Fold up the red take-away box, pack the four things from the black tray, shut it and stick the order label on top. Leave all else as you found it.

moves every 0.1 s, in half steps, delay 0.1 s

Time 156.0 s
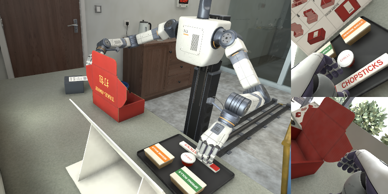C526 R433606547492587451485450414064t515507624i521586625m504586625r487587622l473589609e481581660 L565632402500600500581499558038t515480624i521427625m504427625r488426621l473424610e640600472

L496526494498502500500
L498534496
L500530498
hold
Li500499500
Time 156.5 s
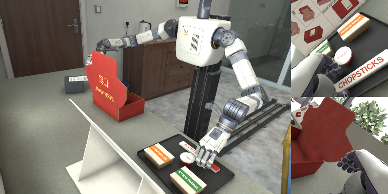C526 R433606547492587451485450414064t515507624i521586625m504586625r487587622l473589609e481581660 L564637401500600499582500557038t515480624i521428625m504427625r488426621l473424610e639602473

hold
hold
Lt500495500i500504500m500505500r500504500l500504500
hold
Lm500505500r500504500l500504500
L500508500t500494500i500504500m500505500r500504500l500504500
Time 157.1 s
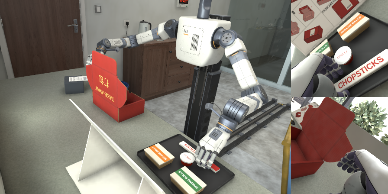C526 R433606547492587451485450414064t515507624i521586625m504586625r487587622l473589609e481581660 L564637401500600499582500558035t515480625i521430625m504430625r488429621l473427610e638602473

Li500504500m500505500r500504500l500505500
Lt500494500i500504500m500505500r500504500l500505500
Lt500493499i500504500m500505500r500504500l500505500
Lt500492499i500504500m500505500r500504500l500505500
Li500504500m500505500r500504500l500506500
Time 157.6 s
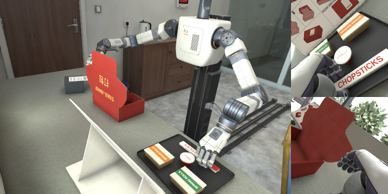C526 R433606547492587451485450414064t515507624i521586625m504586625r487587622l473589609e481581660 L564637401501600499582500558027t515478625i521435625m504437625r488435621l473434610e638602473

Lt500495499i500504500m500501499r500504500l500506500
Lt500497499i500504500m500500499r500504500l500506500
Li500504500r500504500l500506500
Lt500493499i500501500m500501500r500505500l500502500
Lt501487498i500502499m500502500
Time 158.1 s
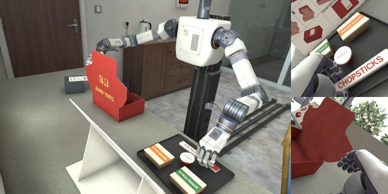C526 R433606547492587451485450414064t515507624i521586625m504586625r487587622l473589609e481581660 L564637401501600499582500558024t515479625i521440625m504439625r488441621l473443610e638602473

Lt501482496i500504498m500504499r500501500
Lt501481496r500502499
Li500505498
Lt501483497
Li499506498
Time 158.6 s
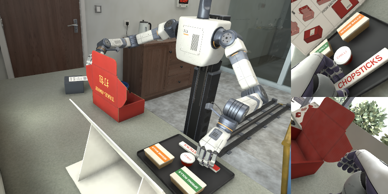C526 R433606547492587451485450414064t515507624i521586625m504586625r487587622l473589609e481581660 L564637401501600499582500557021t515477624i521440625m504441625r487442622l473443610e638602473

hold
hold
L496470504
L489436511
L469424538500498502500
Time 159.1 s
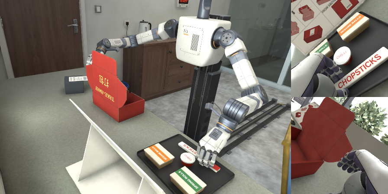C526 R433606547492587451485450414064t515507624i521586625m504586625r487587622l473589609e481581660 L564636401501600500582499557021t516476625i521439625m504440625r487442622l473443610e639601473

L449446571500496500500t499486496m500505498r501503499
L434466592500494500500
L428476596
L426480597502496500500
L426482597502496500500
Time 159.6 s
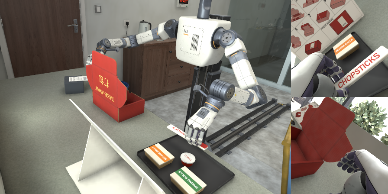C526 R433606547492587451485450414064t515507624i521586625m504586625r487587622l473589609e481581660 L552624417501600499580500560021t516476624i521439625m504440625r488442622l473443610e636602473

L428482598500494500500e447528517
L428482598t498486497i500508498
L428480598500496500500
L428482596502496500500
L428482596502494500500
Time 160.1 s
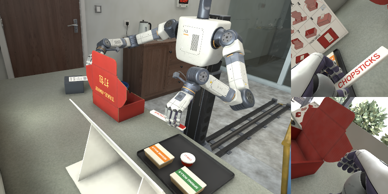C526 R433606547492587451485451414064t515507624i521586625m504586625r487587622l473589609e481581660 L534619441501600499578500563021t516476625i521440625m504440625r488442622l473443610e623608477

L426482597
L426486595502498498500
L422490595504498496500
L420496593506498494500
L418498591507500492500
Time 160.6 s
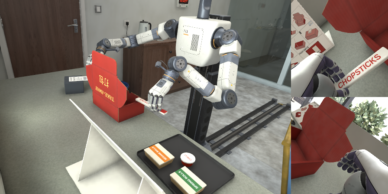C526 R433606547492587451485451414064t515507624i521586625m504586625r487587622l473589609e481581660 L516615464502600501576498566021t516476625i521440625m504441625r488442622l473443610e604611482

L418500591509500491500
L418500591509500491500e413470518
L418500593509500493500e422452499
L420504589507500492500t497485497e429440489
L427522581506500494500e438444492
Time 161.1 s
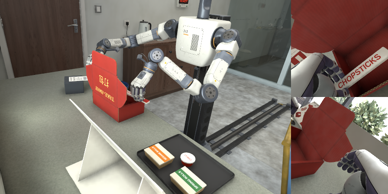C526 R433606547492587451485451414064t515507624i521586625m504586625r487587622l473589609e481581660 L496615486509599507575489565021t516476625i521440625m504441625r488442622l473443610e582606488

L437546568504500496500e454458497
L461578540e486492503
L483600517e511520511
L500594502
L502570498
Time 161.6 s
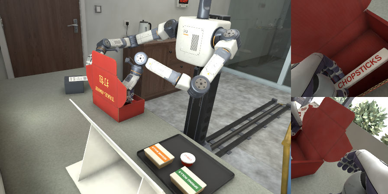C526 R433606547492587451485450414064t515507624i521586625m504586625r487587622l473589609e481581660 L483628500513599510574484565021t515476625i521440625m504441625r488442622l473443610e573599488

L502536500
L500514500
hold
hold
Lt499488497i500504499m500503499r500502499
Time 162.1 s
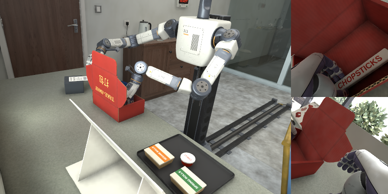C526 R433606547492587451485450414064t515507624i521586625m504586625r487587622l473589609e481581660 L484637500512599510574485565021t514477625i521441625m504441625r488442622l473443610e576602489

L500506502t500496500i500501500m500501500r500501500
L500504502t500501500i500499500m500499500r500499500l500499500
L498496500t500503500i500496500m500497500r500497500l500496500
L487462489t500504499i500494500m500494500r500495500l500494500
L477424478t501513499i500481500m500485500r500480500l499480500
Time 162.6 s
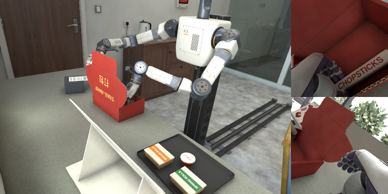C526 R433606547492587451485450414064t515507624i521586625m504586625r487587622l473589609e481581660 L484637500512599510574485565025t514480625i521440625m504440625r488441622l473442610e575602489

L487396479496500504500t501522499i500472500m500473500r500473500l500468499
L511398487491500507500t501529498i500464500m500467500r500463500l500469496e496466468
L545422483487500515500t500520499i500476500m500474501r500473499l500478494e535482450
L572452469485500519500m500482500r500483499l500488494e570500442
L586480443489500513500i500495499e592508442
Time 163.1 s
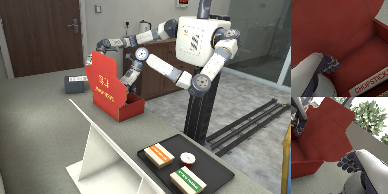C526 R433606547492587451485450414064t515507624i521586625m504586625r487587622l473589609e481582660 L484617496507600505575492566091t515508624i521401626m503404626r488402623l473407608e573595483

L583494425494500506500
L578502415r500499500l499494497
L574504411
L566506406l499496498
L556508401500502500500
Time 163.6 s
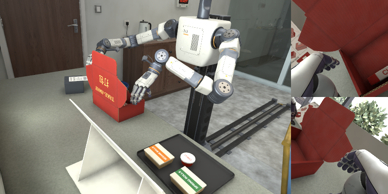C526 R433606547492587451485450414064t515507624i521586625m504586625r487587622l473589609e481581660 L503615478500600499575500566096t515511623i521396625m503396626r488395622l472398604e596596471

L541510392500504500500
L525510387500504500500e552474473
L516512383500504500500
L513512385500504500500
L513512385500504500500
